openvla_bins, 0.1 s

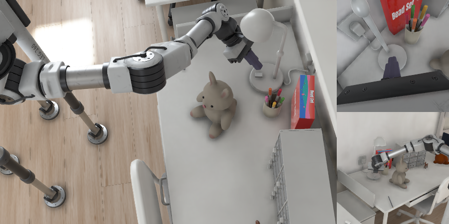R 288 -151 1399, 66 62 43, -55 78 -29, 0. Camera 1311, -11 -41 -91

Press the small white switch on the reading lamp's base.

128 128 128 128 128 128 0
